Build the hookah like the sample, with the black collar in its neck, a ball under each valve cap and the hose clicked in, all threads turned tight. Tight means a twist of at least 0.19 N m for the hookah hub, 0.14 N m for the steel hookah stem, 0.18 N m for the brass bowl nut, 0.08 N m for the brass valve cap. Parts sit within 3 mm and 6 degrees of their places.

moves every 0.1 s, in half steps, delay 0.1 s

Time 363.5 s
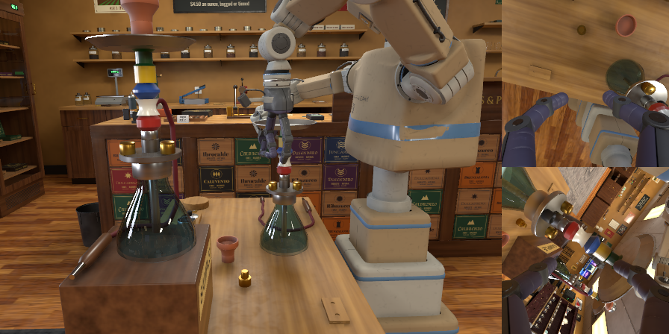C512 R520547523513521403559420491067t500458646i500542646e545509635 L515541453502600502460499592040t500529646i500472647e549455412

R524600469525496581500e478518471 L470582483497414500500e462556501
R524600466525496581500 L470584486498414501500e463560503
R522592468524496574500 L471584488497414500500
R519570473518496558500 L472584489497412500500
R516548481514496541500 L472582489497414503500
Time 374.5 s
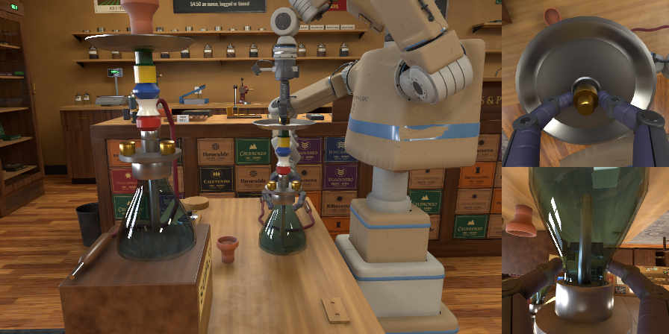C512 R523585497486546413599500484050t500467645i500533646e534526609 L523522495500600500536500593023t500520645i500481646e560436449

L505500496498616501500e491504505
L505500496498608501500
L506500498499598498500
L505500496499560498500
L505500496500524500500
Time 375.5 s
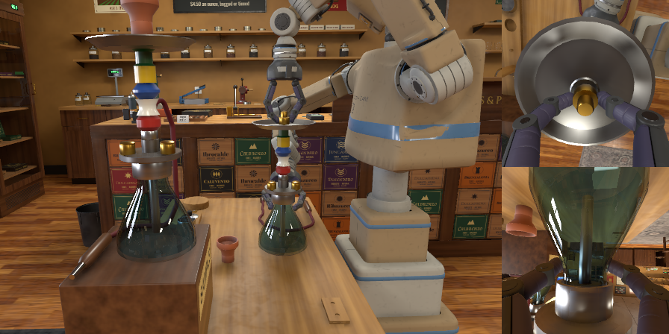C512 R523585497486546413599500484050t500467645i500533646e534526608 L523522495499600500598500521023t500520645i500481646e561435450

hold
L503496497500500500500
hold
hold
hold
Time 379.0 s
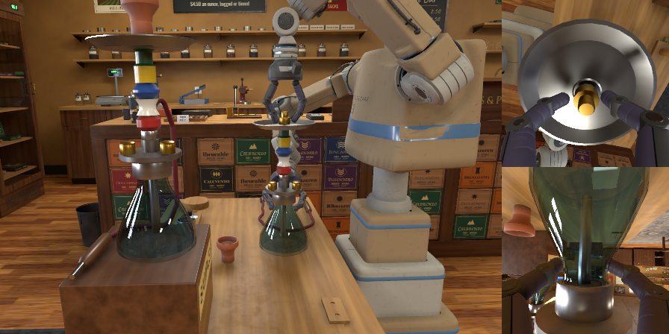C512 R524585497486546412599500485050t500467645i500533646e534526608 L524522495500600500413500451036t500527646i500473646e550444445

L503498497500376500500e497502503
L503498500500380500500e498502501
L502500499500378500500e496504501
L502498499500376500500e501500502
L503498497501376502500
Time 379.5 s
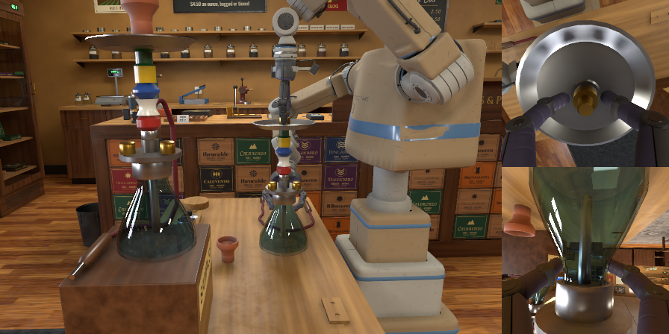C512 R523585497486546412599500485050t500467645i500533646e534526608 L523522495500600499503499400036t500527646i500473646e549443446

L504498499501384502500e499502498
L502498499502394499500
L502496499500422500500e497502503
L502498499500462500500
hold
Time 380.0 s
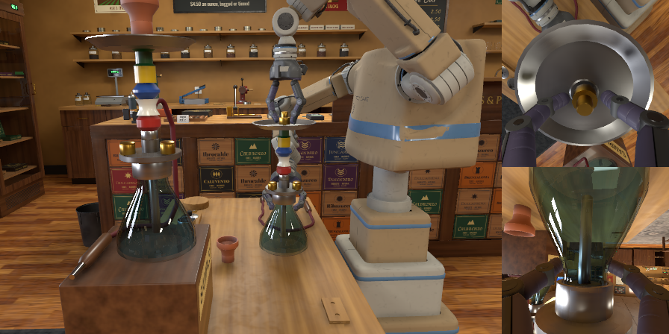C512 R523585497486546412599500485050t500467645i500533646e534526608 L523522495500600500579500438036t500527646i500473646e549444446

hold
Lt500498499i500501500
Lt500487499i500511500
L504498499500502500500t500487500
L504498499500504500500i500512500
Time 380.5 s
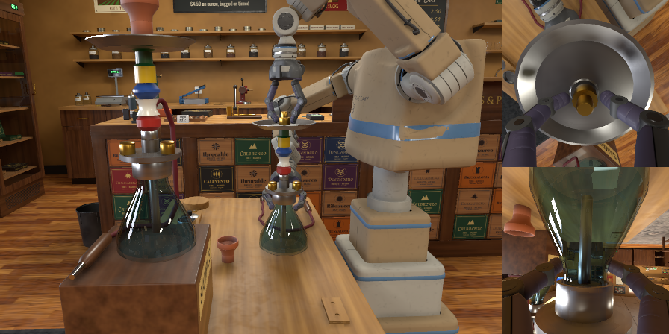C512 R524585497486546412599500485050t500467645i500533646e534526608 L523522495500600500580500440027t500521646i500478647e549444446

Lt500488494i500519492
L500500500501504502500t500475486i500538479
L501500502501510502500t500466478i500548466
L503498500500534500500i500547467
L503496500500562500500t500463478i500549466
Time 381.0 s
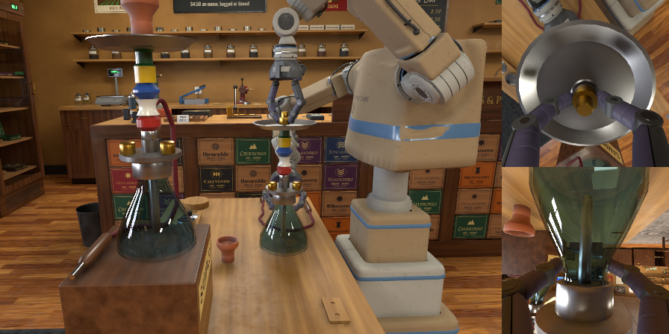C512 R524585497486546412599500485050t500467645i500533646e534526608 L524522495500600500577500436022t500519646i500480646e549444445

L503496500500590500500e515486505
L503496500500610500500t500464479
L501496502500622500500
L503496503500620500500e519484507
L503496503500620500500
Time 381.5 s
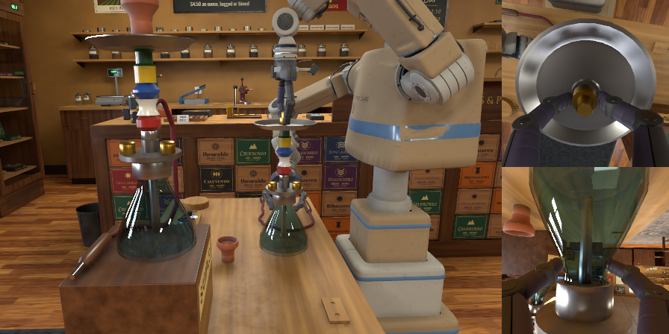C512 R524585496486546412599500485050t500467645i500533646e534526608 L523523494500600500508500400022t500519645i500480646e552441446

L504496502500620500500
L504496502500624500500
L504496502501624502500e523484512
L504496502500622500500
L504496502500620500500
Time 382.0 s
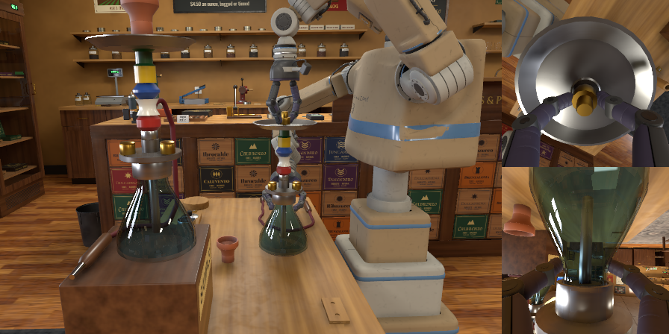C512 R523585496486546412599500484050t500467645i500533646e534526608 L523523495500600500410500455022t500519645i500480646e559436448

L504496502500622500500e506496508
L506498500500622500500e498502501
L506498500501624502500e497504500
L504496499500622500500e498502501
L504496499500622500500e496502501
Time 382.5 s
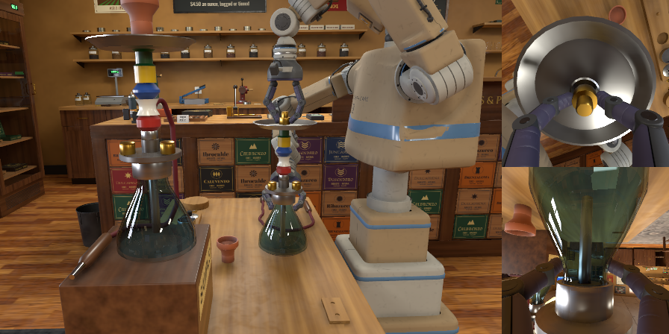C512 R523585497486546412599500484050t500467645i500533646e534526608 L523523495500600500419500558022t500519645i500480646e560436449

L504498499500622500500
R506504500 L504498499500624500500e498500501
L506496498500622500500e493504498
L506498498500624500500
L504498499501624502500e498502501
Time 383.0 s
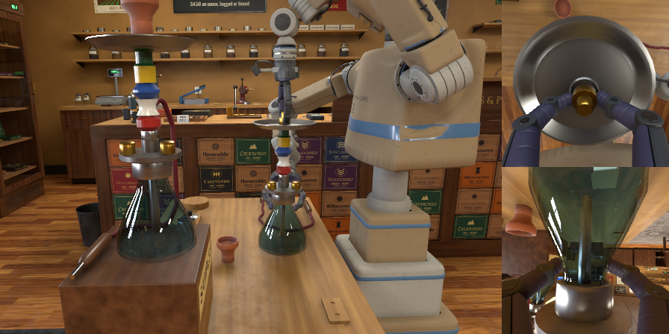C512 R523585497486546412599500484049t500467645i500533646e534526608 L523523495500600500514500599022t500519645i500480646e560435449

L504496499500620500500e494504500
L505498496500620500500
L503498497500616500500
L506496498500602500500
L506496498500562500500
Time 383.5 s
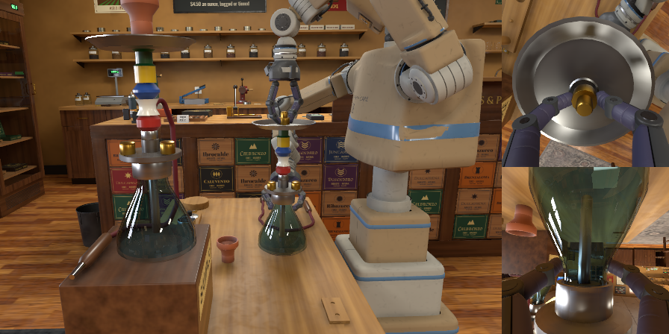C512 R523585497486546413599500484049t500467645i500533646e534526608 L523523495500600500589500546022t500519645i500480646e561435450

hold
L503496497500504500500
hold
hold
Lt500472486i500540477
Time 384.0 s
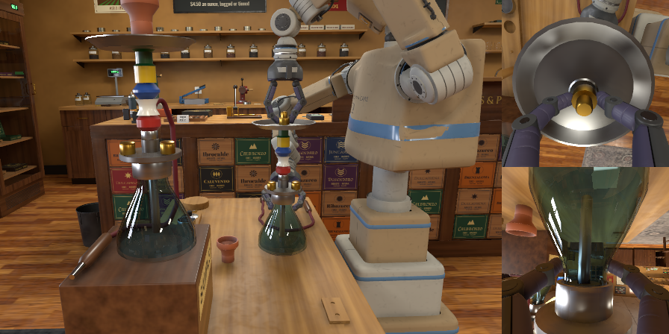C512 R523585497486546413599500484049t500467645i500533646e534526608 L523523495499600500598501519022t500519645i500480646e562434451

Rt500524494i500466488 Lt500490496i500515495
Lt500501500i500499500
Lt500503500i500498500
Lt500505500i500497500
Lt500507500i500497499
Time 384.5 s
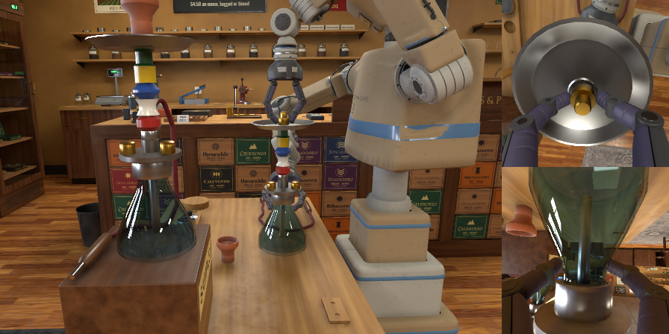C512 R523585497486546413599500484050t500466646i500532646e534526608 L523523495499600500598501519028t500521645i500475647e563434451

hold
hold
hold
Lt500500501i500500501
L503498497500494500500
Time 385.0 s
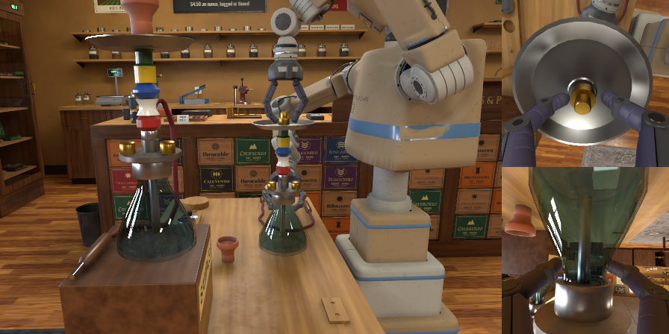C512 R523585497486546413599500484050t500466646i500532646e534526608 L524522495500600500598500519037t500527645i500473646e562434451

L502498499500470500500
L502498499500442500500
L502498499500412500500
L502498499500392500500
L502498499500380500500
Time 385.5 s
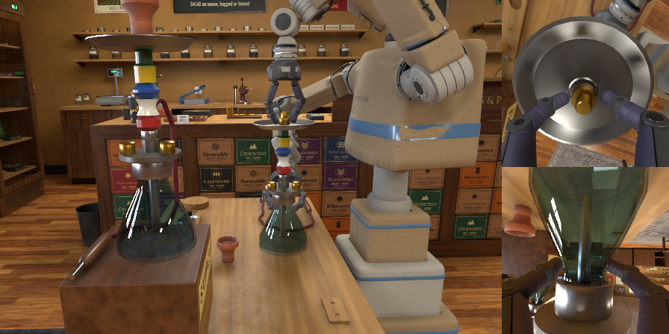C512 R523585497486546412599500485049t500466646i500533646e534526608 L524523495500600500578500563037t500527646i500473647e559436449

L502498499501380502500
L503498500501378502500
L504498499500382500500
L503498497500382500500
L503498497500380500500
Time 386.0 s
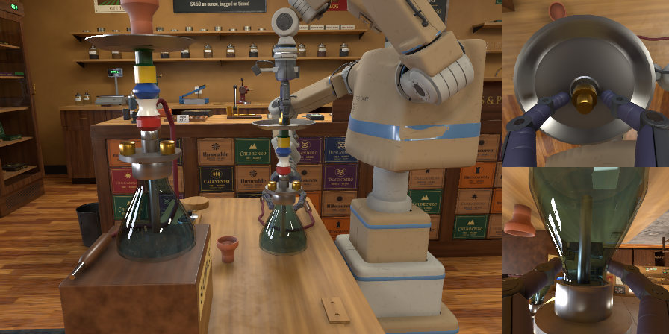C512 R523585497486546412599500485049t500466646i500533646e534526608 L523522495500600500483500598037t500527646i500473647e553440446

L502498499500376500500
L503498500500378500500
L503498500500378500500e483516499
L503498500500380500500e493506501
L504498499500380500500e496504501
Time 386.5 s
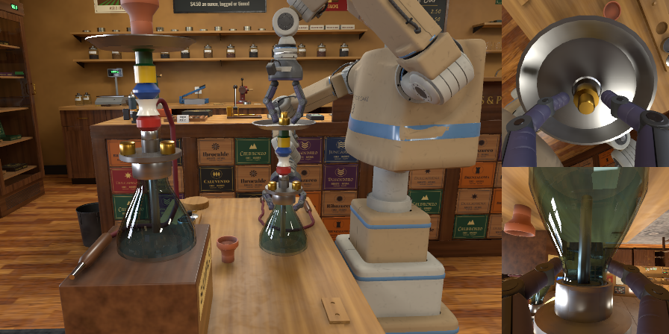C512 R523585497486546412599500485049t500466646i500533646e534526608 L523522495500600500405500530037t500527646i500473647e549444445

L503498497500380500500e501500502
L502498499502378499500
L502498499500378500500e500500503
L502498499500380500500e500498503
L504498499500378500500e503496503
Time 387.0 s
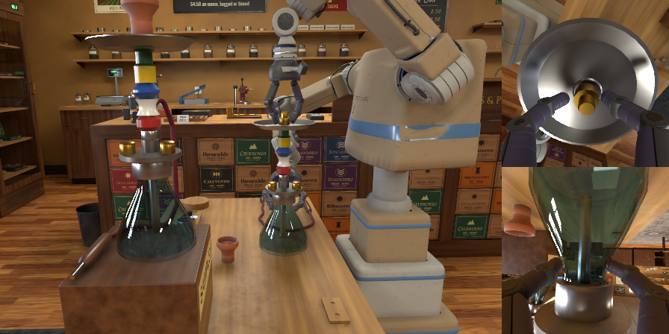C512 R523585497486546412599500485049t500466646i500533646e534526608 L523523495500600500421500439037t500527646i500473647e549444445

L504498499502380499500
L503498497500376500500e498502501
L502498499500380500500e503498503
L502498499500382500500e503498503
L502498499500388500500e497504500
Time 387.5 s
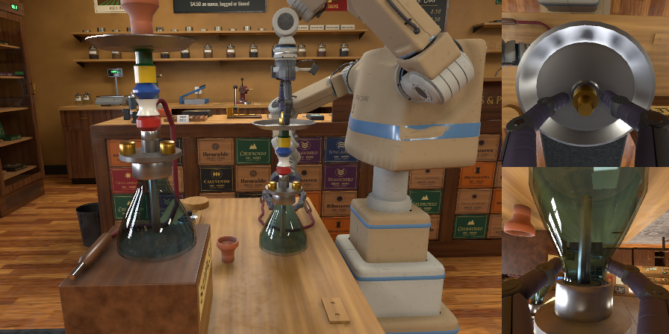C512 R523585497486546412599500485049t500466646i500533646e534526608 L524522495500600500528500404037t500527646i500473647e549444446

L502498499500400500500e500500500
L503498500501436502500
L504498499501474502500
hold
hold
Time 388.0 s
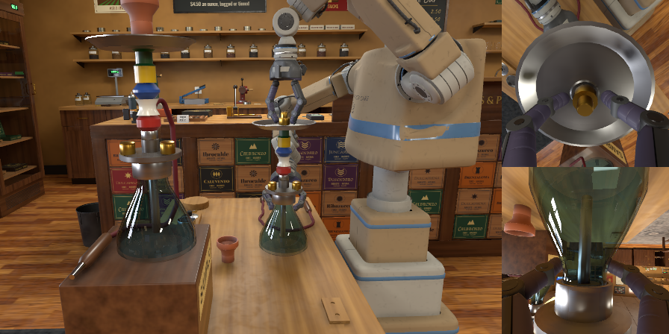C512 R523585497486546412599500485049t500466646i500533646e534526608 L524523495500600500577500436037t500527646i500473647e549444445

L502498499t500493500i500507500
L502498499499502498500t500487500i500513500
L502498499i500513500
L502498499500504500500t500490496i500516494
L502498499501506502500t500477488i500535481
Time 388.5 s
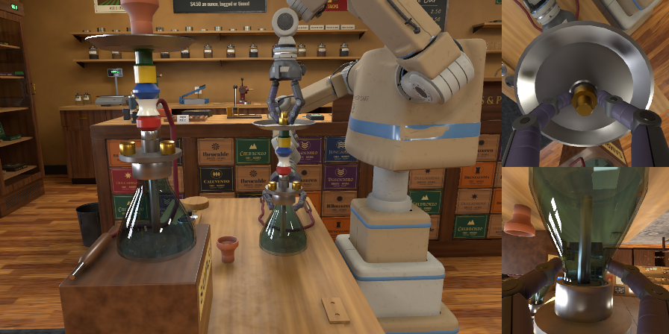C512 R523585497486546412599500485049t500466646i500533646e534526608 L524522495500600500576499435024t500520648i500479648e549444446

L502500499500510500500t500467480i500547468
L502498499500532500500t500466480i500547468
L502496499500560500500t500465479i500548466
L502496499500590500500e517486504
L500496500500608500500
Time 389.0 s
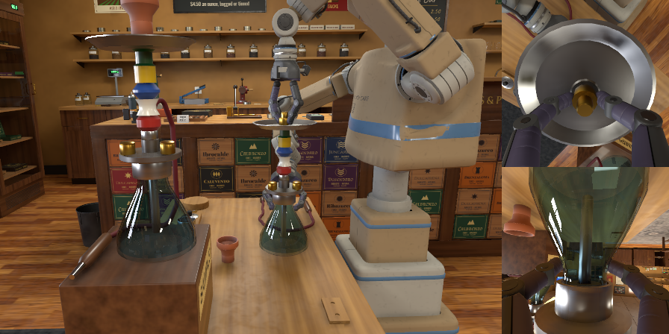C512 R524585497486546412599500485049t500466646i500533646e534526608 L524523495500600500553500415022t500519646i500481647e551442446

L500496500500620500500
L500496500503622500500e521484506
L501496502503624500500
L501496502500622500500
L501496502498624501500
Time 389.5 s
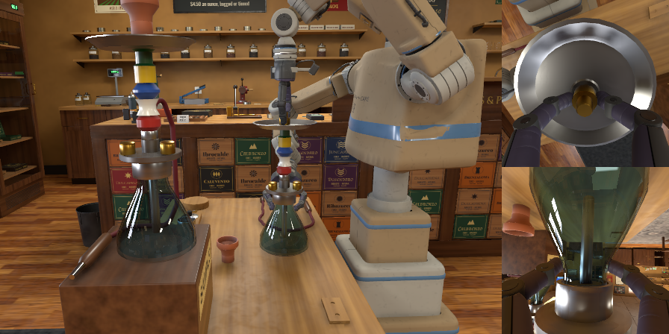C512 R524585496487546412599500485049t500467646i500533646e534526608 L524523495501600500452501412021t500519646i500480647e556438447

L503496503501622502500
L503496503501620502500
L503496503500624500500
L503496503500622500500e505498506
L503496503500622500500
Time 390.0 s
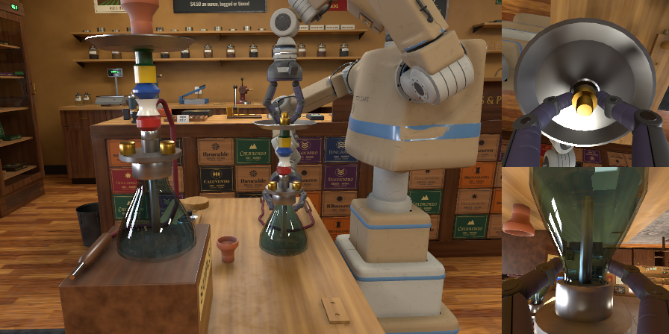C512 R523585496486546412599500485049t500467646i500533646e534526608 L523523494500600500400500501021t500519646i500480647e559436449

L504496502501620502500e497502500
L504496502501624502500e493504498
L504496502500624500500
L504496502500624500500e498500504
L507496502500622500500e494504500
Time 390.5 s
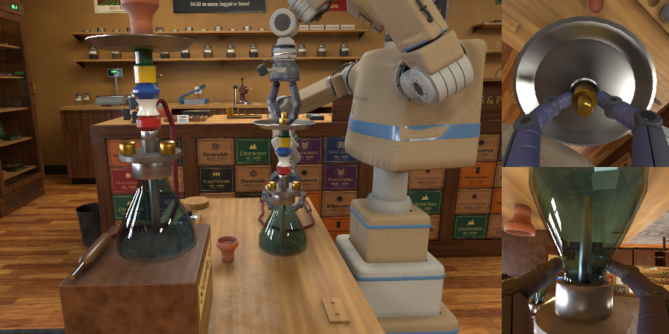C512 R523585496486546412599500484049t500466646i500533646e534526608 L523523495500600500454500589021t500519646i500480647e560436450

L506496500500620500500
L504496499500622500500e498500501
L504496499500622500500e494502500
L504496499502622499500
L504496499502618499500e498502501
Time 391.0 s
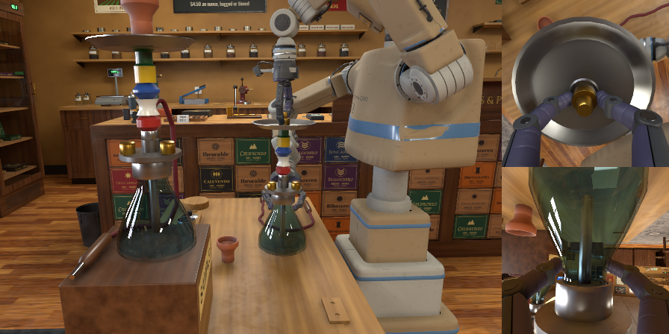C512 R523585497486546413599501484049t500466646i500533646e534526608 L523523495500600500547500588021t500518646i500480647e559436449

L506496498500614500500
L505496496500604500500
L505496496500564500500
hold
hold
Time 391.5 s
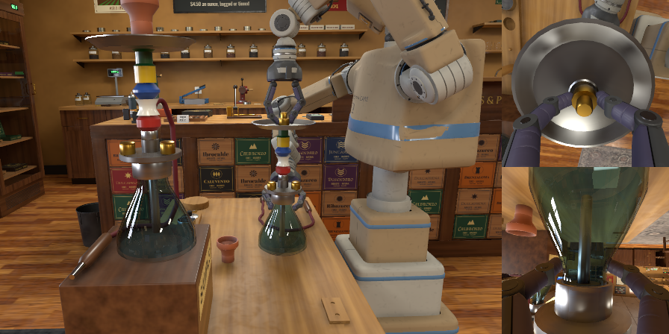C512 R523585497486546413599501484049t500466646i500533646e534526608 L523523495500600500598500518021t500518646i500480647e561435451

hold
Lt500482492i500529487
Lt500499500i500501500
Lt500502500i500498500
Lt500504500i500496500
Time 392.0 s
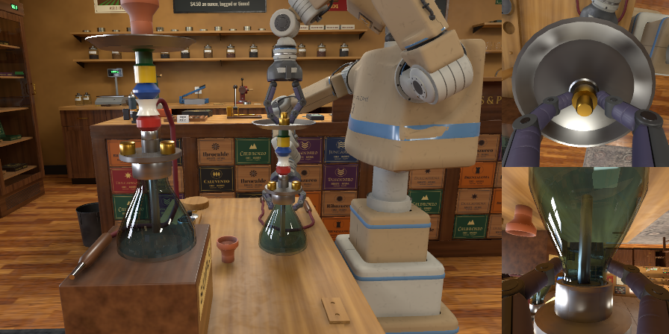C512 R523585497486546413599500484049t500466646i500533646e534526609 L523523495500600500598500518025t500520646i500479647e561435450

Lt500506500i500494500
Lt500507500i500495500
Lt500504500i500497500
Li500500499
hold
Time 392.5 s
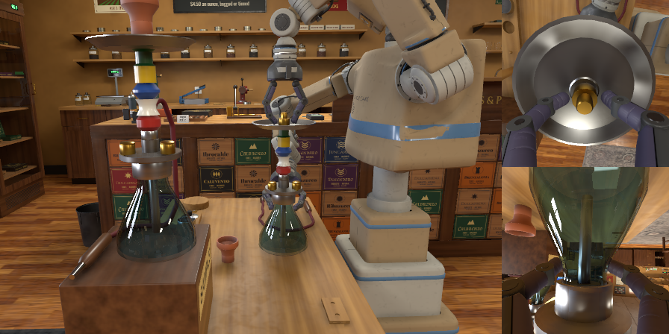C512 R523585497486546413599500485049t500466646i500533646e534526608 L523523495500600500598500518038t500527646i500473647e561435450

hold
L502498499500486500500
L502498499500458500500
L503498500500426500500
L503498500500398500500
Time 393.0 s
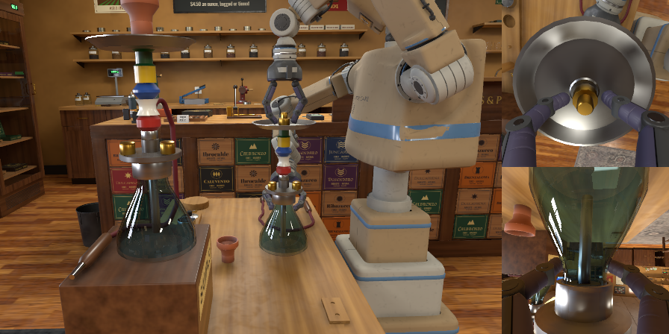C512 R523585497486546412599500485049t500466646i500533646e534526608 L523523495500600500593500537037t500527646i500474646e560436450

L502498499500386500500
L502498499500380500500
L502498499500380500500
L504498499500380500500
L504498499500380500500
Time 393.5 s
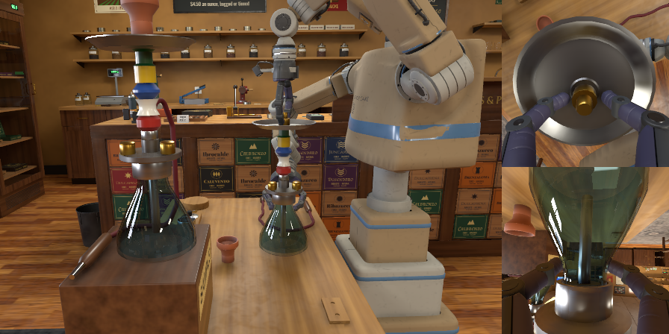C512 R523585497486546412599500485049t500466646i500533646e534526608 L523523495501600500516500599037t500527646i500474646e554440447

L503498500498378501500
L502498499498380501500
L502498499500380500500
L503498497500378500500
L503498497500378500500e494506502
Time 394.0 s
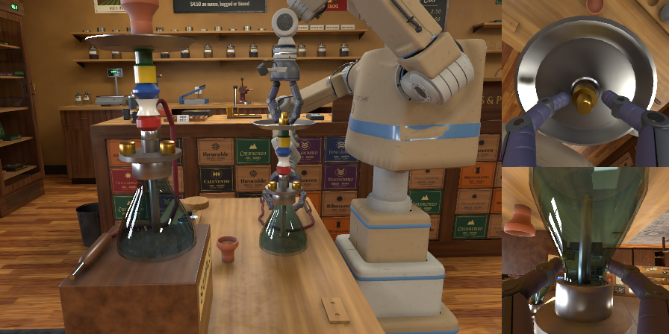C512 R523585497486546412599500485049t500466646i500533646e534526608 L523523495500600500420500560037t500527646i500474646e549444445

L503498500500380500500e501498504
L503498500500380500500e504498505
L503498500500378500500
L503498497500378500500e498502501
L502498499500378500500e501498502
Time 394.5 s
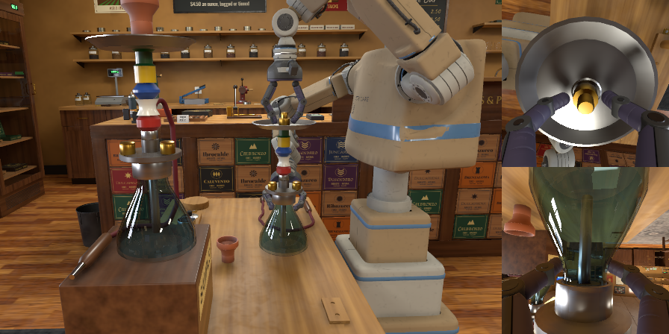C512 R524585497486546412599500485049t500466646i500533646e534526608 L523523495500600500409500458037t500527646i500474646e549444446

L503498497500378500500e500498503
L503498500500380500500e498502501
L502498499502380499500e497504500
L502498499500380500500e500500500
L503498497500380500500e497502500
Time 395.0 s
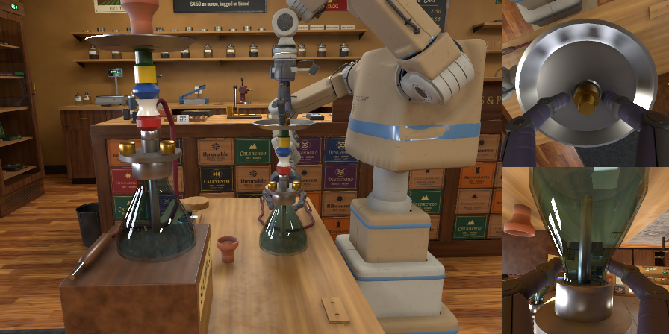C512 R524585497486546412599500485049t500466646i500533646e534526608 L523523495500600500495500400037t500527646i500474646e549444446

L504498499500384500500e501500502
L502498499500390500500
L502498499500416500500
L502498499500460500500
L503498497500488500500
